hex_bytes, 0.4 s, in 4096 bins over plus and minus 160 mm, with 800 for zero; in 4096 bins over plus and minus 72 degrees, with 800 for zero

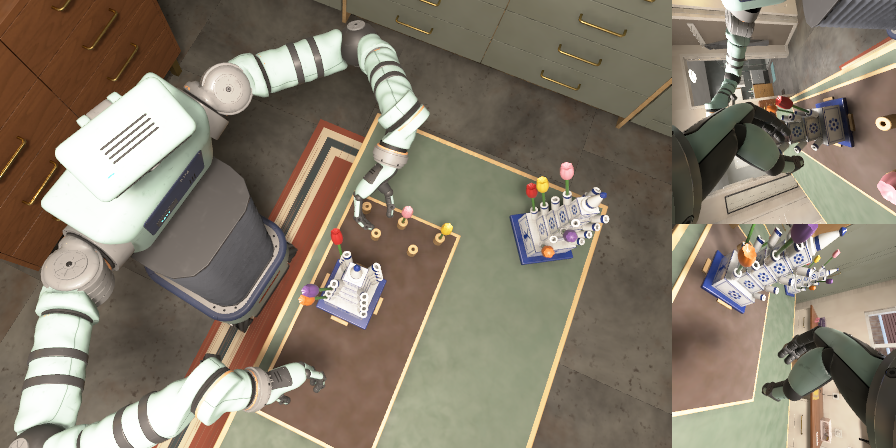R -63 897 -32, 20 91 -36, 88 0 48, 41, tips 12 12 105, 18 66 106, 3 66 105. L 83 909 288, 30 72 -62, 88 3 47, 33, tips 12 -17 104, 18 -62 106, 4 -62 105. Base. Camera 1102, 0 96 29, 100 0 0

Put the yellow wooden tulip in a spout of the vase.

8037FC7FC8008008007D6800800800800800800800800800783BCBA5B75B90A73B967800800800800800800800800800800800800
